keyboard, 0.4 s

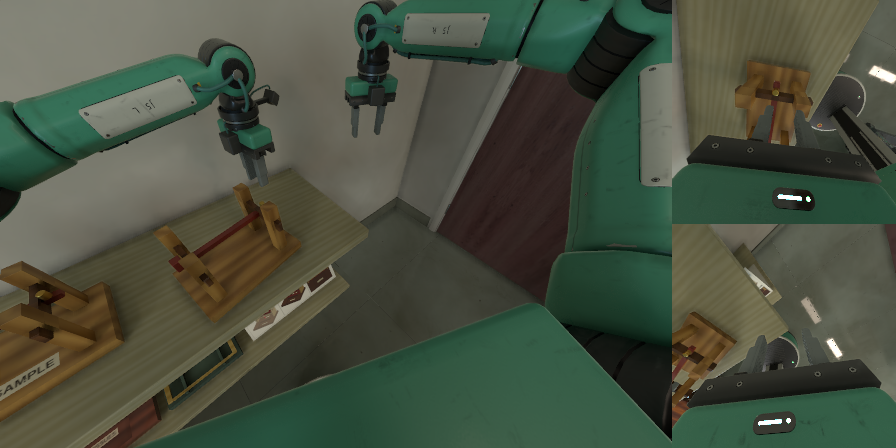R 80 274 579, 0 100 0, 97 0 26, 52. L -180 310 423, -2 100 -3, 77 -1 -63, 32. Base. Camera 547, 0 74 67, 100 0 0

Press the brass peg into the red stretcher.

L> d1 r2 s2
